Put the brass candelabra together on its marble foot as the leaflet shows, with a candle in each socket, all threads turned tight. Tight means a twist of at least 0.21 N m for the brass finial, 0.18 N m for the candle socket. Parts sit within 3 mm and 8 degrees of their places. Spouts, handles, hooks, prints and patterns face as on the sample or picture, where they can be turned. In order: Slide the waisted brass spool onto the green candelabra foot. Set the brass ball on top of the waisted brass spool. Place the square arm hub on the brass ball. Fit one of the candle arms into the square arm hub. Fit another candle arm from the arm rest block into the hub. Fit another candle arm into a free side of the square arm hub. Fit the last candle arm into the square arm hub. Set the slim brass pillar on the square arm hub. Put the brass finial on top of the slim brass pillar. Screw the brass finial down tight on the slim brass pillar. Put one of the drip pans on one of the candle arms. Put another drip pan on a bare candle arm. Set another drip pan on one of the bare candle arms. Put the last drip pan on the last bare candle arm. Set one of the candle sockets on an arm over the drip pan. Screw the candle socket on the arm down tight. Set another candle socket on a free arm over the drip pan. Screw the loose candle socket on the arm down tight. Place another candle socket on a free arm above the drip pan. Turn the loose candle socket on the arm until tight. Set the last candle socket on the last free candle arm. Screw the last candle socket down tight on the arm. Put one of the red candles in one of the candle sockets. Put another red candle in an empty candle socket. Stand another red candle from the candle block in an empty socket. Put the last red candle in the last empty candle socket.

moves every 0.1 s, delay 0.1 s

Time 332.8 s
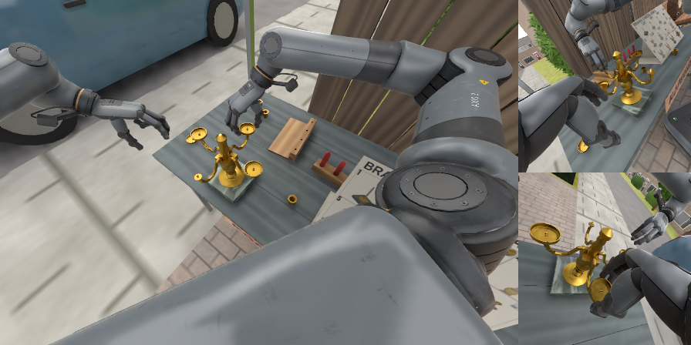C559 R491594350501600495408499461049t517510624i526576625m506575625r487542556e589540322 L422590335527595485410519461068t517495624i527412625m506412625r487460566e380538250 E477559

Rt500493500i501512500m500512500r500499505
Rt500497500r500500506
Rr500499506
Rm500502500r500499505
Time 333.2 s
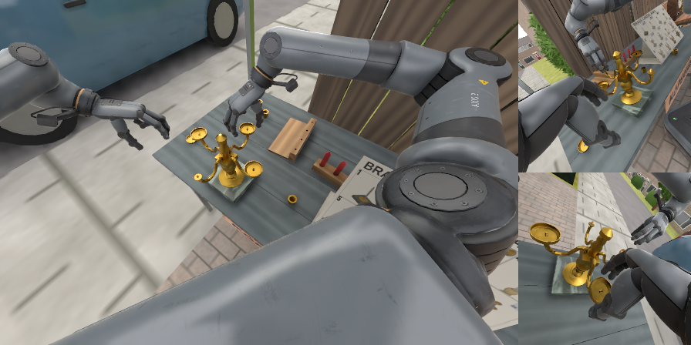C559 R491594350501600495408499461067t517504624i527587625m506587625r487541561e589540322 L422590335527595485410519461068t517495624i527412625m506412625r487460566e380538250 E477559

hold
hold
R500490500r500500501 L502504511501495503500
R501480501 L504509524503489506500
